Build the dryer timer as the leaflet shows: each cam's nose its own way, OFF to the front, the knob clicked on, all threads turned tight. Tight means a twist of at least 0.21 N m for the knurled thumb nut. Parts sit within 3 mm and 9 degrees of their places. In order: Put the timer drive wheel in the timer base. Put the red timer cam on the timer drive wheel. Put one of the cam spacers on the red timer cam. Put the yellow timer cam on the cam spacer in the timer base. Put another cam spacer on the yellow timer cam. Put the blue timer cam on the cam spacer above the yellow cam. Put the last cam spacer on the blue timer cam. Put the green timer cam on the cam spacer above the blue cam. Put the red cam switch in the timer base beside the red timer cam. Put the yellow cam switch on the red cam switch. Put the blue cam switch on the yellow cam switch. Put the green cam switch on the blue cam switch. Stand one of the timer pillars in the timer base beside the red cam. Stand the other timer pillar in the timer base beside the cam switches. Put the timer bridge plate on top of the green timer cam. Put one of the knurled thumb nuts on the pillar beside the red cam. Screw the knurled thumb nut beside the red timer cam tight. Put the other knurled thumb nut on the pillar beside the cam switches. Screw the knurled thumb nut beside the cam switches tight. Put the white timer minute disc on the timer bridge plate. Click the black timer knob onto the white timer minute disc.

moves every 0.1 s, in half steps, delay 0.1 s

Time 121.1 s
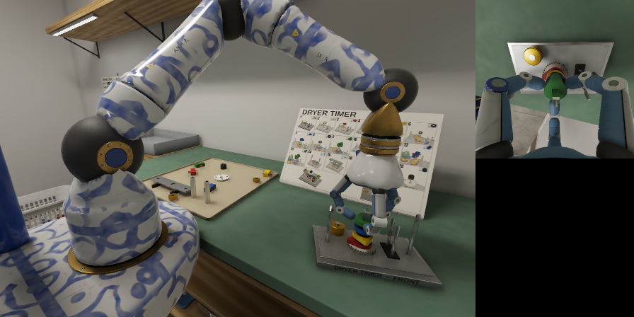C516 R563562346500600501571500430039t500474632i524514632m475514632e495462372

hold
Rm500501500
Rt500499501m500501501
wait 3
R500484500
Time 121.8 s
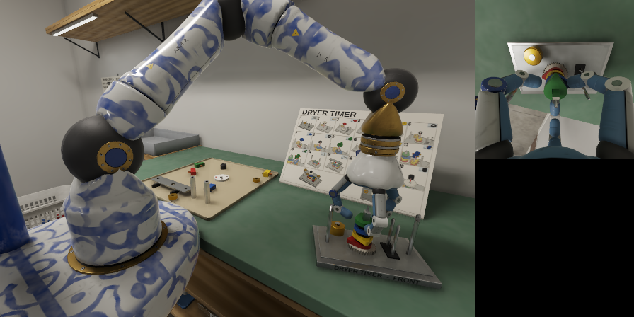C516 R563562346500600501571500430044t500470633i526515632m474515633e495462372

R500466500
R498442500
R498426500
R500436498
